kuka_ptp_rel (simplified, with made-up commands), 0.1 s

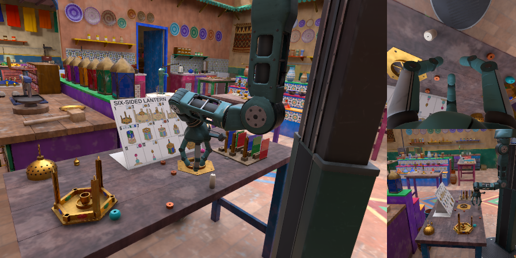R joints 29 -10 106 -39 -106 -79, 236 -161 108, 0 0 -100, 73 68 1, 40, tips 0 -28 153, 24 14 153, -25 14 152. Torso joints 834. Base. Camera 149 593 466, 13 -95 -29, -99 -15 6

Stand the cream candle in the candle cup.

PTP_REL {A1 4.44, A2 -0.29, A3 1.13, A4 -0.41, A5 -0.32, A6 -0.95}
GRIP(40.5)
